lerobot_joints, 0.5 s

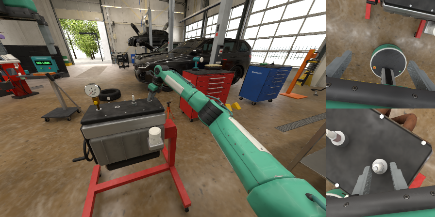R joints 91 19 -60 48 77 -88 -17, 845 -173 41, 32 30 -90, 68 -73 0, 37. L joints 148 16 -136 50 145 -111 21, 615 235 336, 0 0 -100, 0 -100 0, 110. Torso joints 446. Camera 143 -29 336, 84 -28 -47, -32 -95 0
{"right_j1.pos": 91.3, "right_j2.pos": 18.8, "right_j3.pos": -60.0, "right_j4.pos": 47.6, "right_j5.pos": 77.1, "right_j6.pos": -88.1, "right_j7.pos": -16.7, "right_grip.pos": 33, "left_j1.pos": 148.1, "left_j2.pos": 16.0, "left_j3.pos": -135.7, "left_j4.pos": 49.8, "left_j5.pos": 144.8, "left_j6.pos": -111.1, "left_j7.pos": 21.1, "left_grip.pos": 100, "t1.pos": 446.4}

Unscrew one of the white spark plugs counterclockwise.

{"right_j1.pos": 93.7, "right_j2.pos": 13.3, "right_j3.pos": -68.0, "right_j4.pos": 51.4, "right_j5.pos": 56.5, "right_j6.pos": -94.9, "right_j7.pos": 52.7, "right_grip.pos": 33, "left_j1.pos": 148.0, "left_j2.pos": 15.9, "left_j3.pos": -135.7, "left_j4.pos": 49.6, "left_j5.pos": 144.8, "left_j6.pos": -111.2, "left_j7.pos": 21.0, "left_grip.pos": 100, "t1.pos": 446.0}
